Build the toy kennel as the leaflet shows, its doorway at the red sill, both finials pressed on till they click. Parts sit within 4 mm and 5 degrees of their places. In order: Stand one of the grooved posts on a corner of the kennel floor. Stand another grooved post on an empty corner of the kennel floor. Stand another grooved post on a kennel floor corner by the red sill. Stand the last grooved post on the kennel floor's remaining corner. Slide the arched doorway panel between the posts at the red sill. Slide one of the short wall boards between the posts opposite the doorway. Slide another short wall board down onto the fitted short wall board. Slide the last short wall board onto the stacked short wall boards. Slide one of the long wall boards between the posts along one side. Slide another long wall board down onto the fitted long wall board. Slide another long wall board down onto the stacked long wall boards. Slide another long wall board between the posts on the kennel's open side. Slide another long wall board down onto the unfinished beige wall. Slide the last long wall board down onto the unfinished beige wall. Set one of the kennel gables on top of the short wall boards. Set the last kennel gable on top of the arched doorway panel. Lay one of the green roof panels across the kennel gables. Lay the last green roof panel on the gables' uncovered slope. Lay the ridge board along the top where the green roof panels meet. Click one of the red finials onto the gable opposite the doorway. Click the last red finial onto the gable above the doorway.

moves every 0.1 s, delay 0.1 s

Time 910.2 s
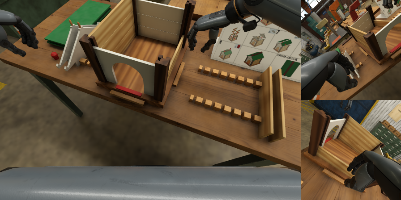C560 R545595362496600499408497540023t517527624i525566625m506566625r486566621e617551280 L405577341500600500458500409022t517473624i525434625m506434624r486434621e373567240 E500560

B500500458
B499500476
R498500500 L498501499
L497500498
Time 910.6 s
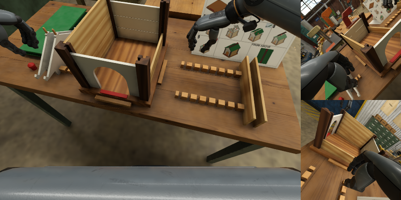C560 R545596362496600499408497540023t517527624i525566625m506566625r486566621e617551280 L405577340500600500458500409022t517473624i525434625m506434624r486434621e373567240 E500560

R498499500
hold
L501500501
hold
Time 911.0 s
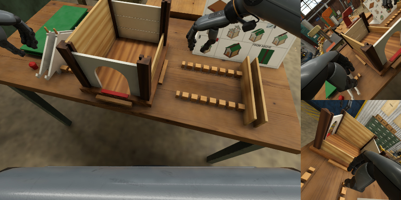C560 R545595363497600499408497540023t517527624i525566625m506566625r486566621e617551281 L404577340500600500458500409022t517473624i525434625m506434624r486434621e373567240 E500560

hold
hold
R511502495500499500500t500502500i500498500m500498500r500499500
R525504489500498500500t500505499i500497499m500499500
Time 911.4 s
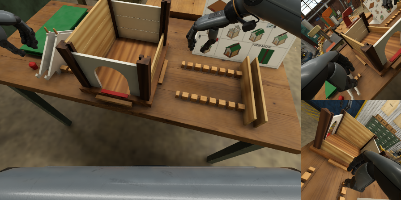C560 R547596362497600499408497540022t517528624i525566625m506566625r486566621e618551279 L405577340500600500458500409022t517473624i525434625m506434624r486434621e374567240 E500560

R538506483500497499500t500501500i500498500m500499500
R545506480500496499500r500499500
R549507479500496499500
R549508479500496499500
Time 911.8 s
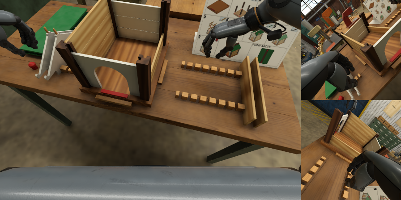C560 R565598354498600499406498535019t517529623i525564625m506565625r486565621e623546267 L404577340500600500458500409022t517473624i525434625m506434624r486434621e373567240 E500560

R549508478500496499500
R549508479500496499500
R549508479500496499500 L500500499
R548509479500496499500
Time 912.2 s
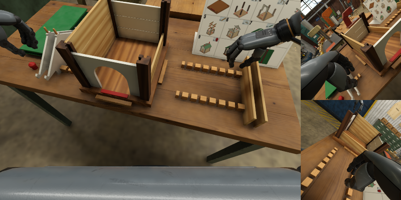C560 R586602345499600500404499529019t517529624i525564625m506565625r486565621e626538255 L404577340500600500458500409022t517473624i525434625m506434624r486434621e373567240 E500560

R542513481500496499500
R534519485500497499500
R521523491
R510523496499499499500e501506502
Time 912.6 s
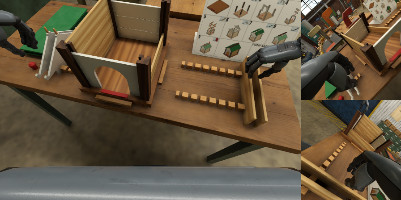C560 R601609338500600500403500526019t517529624i525564625m506565625r486565621e626535251 L404577340500600500458500409022t517473624i525434625m506434624r486434621e373567240 E500560

R503515499e500503504
Re500501502
hold
L500499500
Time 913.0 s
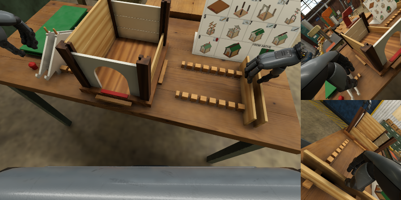C560 R602613338501600500403501525019t517529624i525564625m506565625r486565621e626536252 L404577340500600500458500409022t517473624i525434625m506434624r486434621e373567240 E500560

hold
hold
hold
R500500501
hold
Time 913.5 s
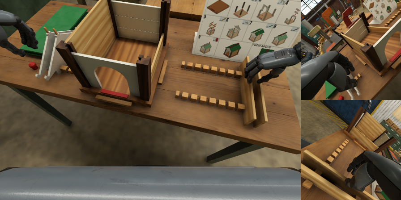C560 R602613338501600499403501525019t517529624i525564625m506565625r486565621e626537252 L405577340500600500458500409022t517473624i525434625m506434624r486434621e373567240 E500560

R500500500 L500500500
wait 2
R500507500
R501515500
R501518500
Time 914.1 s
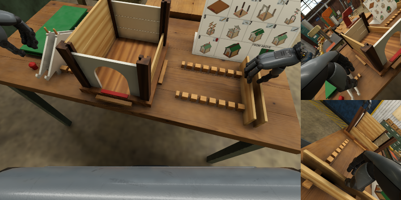C560 R602616338501600499403501525019t517529624i525564625m506565625r486565621e626538253 L405577340500600500458500409022t517473624i525434625m506434624r486434621e373567240 E500560

R500516500
R500513500
R500509500
R500505500
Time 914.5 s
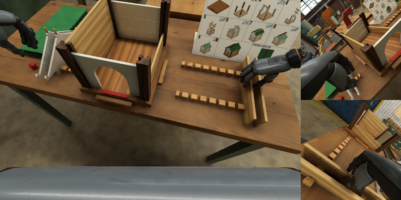C560 R602622338501600499403501525019t517529624i525564625m506565625r486565621e626542254 L405577340500600500458500409022t517473624i525434625m506434624r486434621e373567240 E500560

hold
hold
hold
Rt500505500i499494500m500495500r500495500
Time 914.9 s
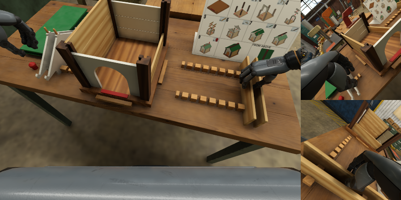C560 R602623338501600499403501525019t517529624i525564625m506565625r486565621e626542254 L405577340500600500458500409022t517473624i525434625m506434624r486434621e373567240 E500560

hold
Rt500505500i499494500m500495500r500495500
Rt500504500i499493500m500495500r500495500
Rt500502500i499493500m500495500r500495500
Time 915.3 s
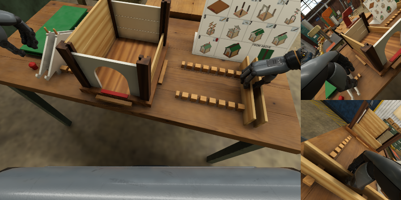C560 R602623338501600499403501525009t517533624i524558625m506560625r486559621e626542254 L405577340500600500458500409022t517473624i525434625m506434624r486434621e373567240 E500560

Rt500499500i500499499m500495500r500495500
Rt500503499i500497498m500499499r501494500
Rt502520493i499488495m500497498r501494499
Rt505536484i498479492m500493496r500495498
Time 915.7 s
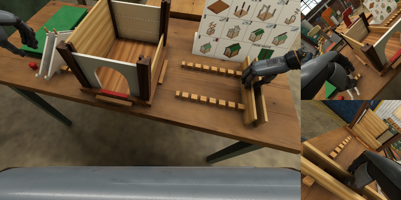C560 R602623338501600499403501525007t516532624i524555625m506556624r487554622e626542254 L405577340500600500458500409022t517473624i525434625m506434624r486434621e373567240 E500560

Rt507545475i498473487m500489494r501492496
hold
R500500500i498473486
hold
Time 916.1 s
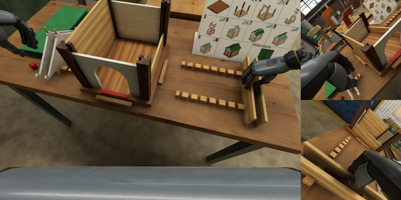C560 R602623338501600499403501525004t516535623i524554625m506555624r487555622e626542254 L405577340500600500458500409022t517473624i525434625m506434624r486434621e373567240 E500560

Rt508542476
hold
hold
R500495500
R500485500
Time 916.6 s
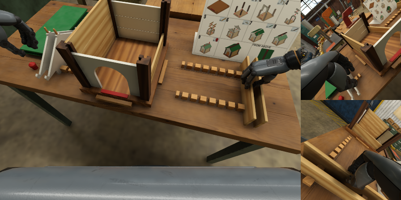C560 R602623338501600499403501524004t516535623i524554625m506555624r487555622e626542254 L405577340500600500458500409022t517473624i525434625m506434624r486434621e373567240 E500560

R498473500501501500500
R495464501
R485462504501500501500
R470466510501499503500
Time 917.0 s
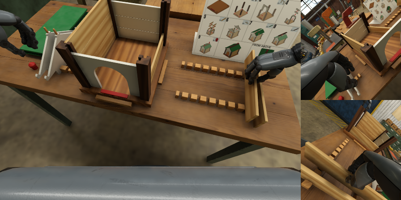C560 R600611339500600500403500525004t516535623i524555626m506555624r487554622e626535252 L405577340500600500458500409022t517473624i525434625m506434624r486434621e373567240 E500560

R460471514501499504500 L499500500
R457473515501499504500
R457473514501499504500
R457472513502499504500e498507516
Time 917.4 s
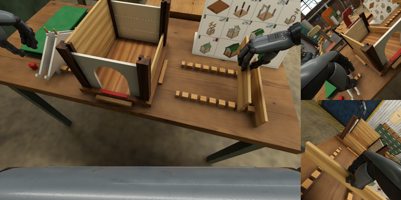C560 R583598344495600502403495524004t516535623i524555626m506555624r487554622e626538256 L404577340500600500458500409022t517473624i525434625m506434624r486434621e373567240 E500560

R457472513502499504500e497507518
R457473514502499504500e496509520 L500500500
R457473514502499504500e495510522
R458473514502499504500e493509525
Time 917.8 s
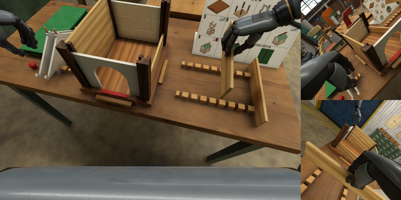C560 R564586351489599504403489522004t516535623i524555626m506555624r487554622e624541265 L404577340500600500458500409022t517473624i525434625m506434624r486434621e373567240 E500560

R458472513502499504500 L501500500
R457472513502499504500
R457473514502499504500
R458473514502499504500
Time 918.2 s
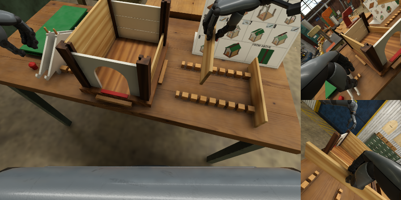C560 R545574357484599506403483520004t516535623i524555626m506555624r487554622e619545277 L405577340500600500458500409022t517473624i525434625m506434624r486434621e373567240 E500560

R458473514502499504500
R458472514502499504500e480498529 Le500500500
R457473513502499504500e478496529
R457472513502499504500i498472485m500490495r501491496e476495528
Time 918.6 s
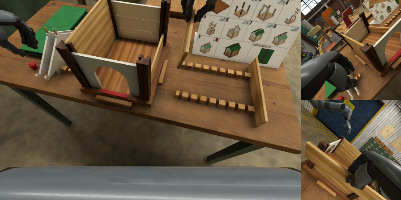C560 R527562363479597508404477518004t516535623i524555626m506555624r487554622e610545290 L405577340500600500458500409022t517473624i525434625m506434624r486434621e373567240 E500560

R460477513502499504500
R464484512502500504500
R474497508501500503500
R487510504
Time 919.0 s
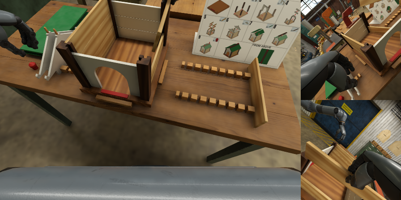C560 R510554368473596510405472516003t516535623i524555626m506555624r487554621e601545300 L405578340500600500458500409022t517473624i525434625m506434624r486434621e373567240 E500560

R497514501
hold
hold
hold
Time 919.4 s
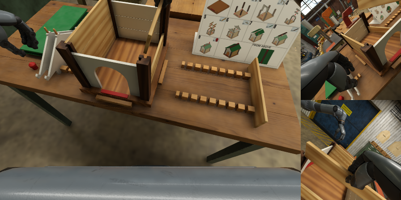C560 R508558369473596510406472516003t516535623i524555626m506555624r487554621e600547300 L405577340500600500458500409022t517473624i525434625m506434624r486434621e373567240 E500560

hold
R500500500
hold
R500501499500500501500 L499500499
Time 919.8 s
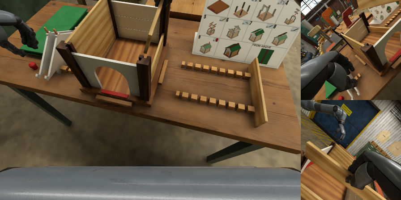C560 R508559369473596510406472516003t516535623i524555626m506555624r487554621e601547300 L405577340500600500458500409022t517473624i525434625m506434624r486434621e373567240 E500560

R500502499500500502500 L499500499
R501502499500501503500
R501502500
R501503499499501502500
